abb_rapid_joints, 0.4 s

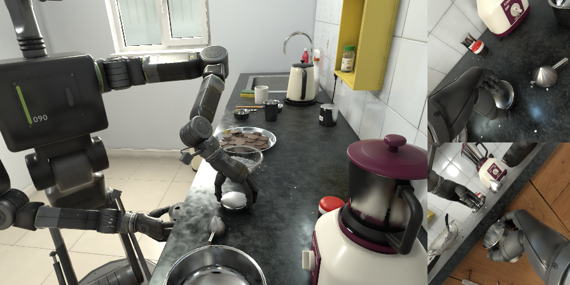R joints 10 -1 -59 74 -125 -9 -139, 347 237 853, 3 100 -9, 100 -3 0, 68, tips 15 6 124, 21 88 125, 4 89 125, -12 90 122, -28 89 109. L joints 97 59 -122 110 -138 67 -78, 480 343 933, 2 1 -100, -84 -54 -2, 72, tips 15 -2 124, 22 -89 125, 4 -89 125, -13 -82 121, -28 -84 109. Torso joints 369. Camera 980 -40 1410, -76 50 -42, 57 82 -6
T_ROB_R: MoveAbsJ [9.7,-0.6,-59.2,74.3,-125.5,-9.1,-138.8], vmax, fine, tool0;
T_ROB_R: g_MoveTo 67.8;
T_ROB_R: Set_thumb [15.2,5.8,124.4];
T_ROB_R: Set_index [20.6,88.1,125.5];
T_ROB_R: Set_middle [3.9,89.2,125.4];
T_ROB_R: Set_ring [-12.3,89.7,121.6];
T_ROB_R: Set_little [-27.9,89.4,109.1];
T_ROB_L: MoveAbsJ [96.6,58.7,-121.7,109.7,-138.4,66.6,-77.7], vmax, fine, tool0;
T_ROB_L: g_MoveTo 71.6;
T_ROB_L: Set_thumb [14.6,-2.2,124.4];
T_ROB_L: Set_index [21.7,-88.6,125.4];
T_ROB_L: Set_middle [4.2,-89.0,125.4];
T_ROB_L: Set_ring [-12.7,-81.9,121.5];
T_ROB_L: Set_little [-27.9,-83.7,108.9];
Set_torso [368.9];

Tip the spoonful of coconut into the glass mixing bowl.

T_ROB_R: MoveAbsJ [10.4,0.2,-59.6,74.5,-125.1,-9.2,-138.1], vmax, fine, tool0;
T_ROB_R: g_MoveTo 53.0;
T_ROB_R: Set_thumb [16.4,27.7,122.5];
T_ROB_R: Set_index [20.3,76.0,125.5];
T_ROB_R: Set_middle [4.3,83.0,124.2];
T_ROB_R: Set_ring [-12.1,86.5,121.6];
T_ROB_R: Set_little [-27.9,89.6,109.5];
T_ROB_L: MoveAbsJ [96.2,57.9,-121.0,115.0,-138.6,70.7,-74.2], vmax, fine, tool0;
T_ROB_L: g_MoveTo 57.0;
T_ROB_L: Set_thumb [16.1,-33.5,122.2];
T_ROB_L: Set_index [20.7,-70.7,124.3];
T_ROB_L: Set_middle [3.8,-80.3,124.7];
T_ROB_L: Set_ring [-12.6,-78.5,120.8];
